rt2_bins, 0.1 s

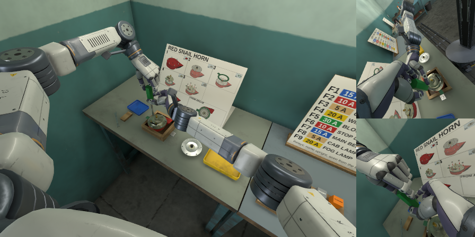R 581 363 165, -5 95 -31, 100 6 0, 11, tips 15 28 124, 15 64 125, 7 45 63, -10 42 56, -22 42 51. L 580 367 206, 1 0 -100, 16 99 0, 24, tips 15 -20 124, 15 -74 125, 6 -44 74, -10 -40 66, -21 -39 60. Base. Head 24 48. Camera 122 32 645, 61 27 -74, 41 -91 0

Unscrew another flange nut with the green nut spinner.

0 128 128 128 128 128 128 255 128 128 128 128 128 128 128 128 128 128 128 128 128 128 128 128 129 129 128 128 116 190 128 128 128 128 128 128 128 128 128 128 128 128 128 128 128 128 128 128 128 128
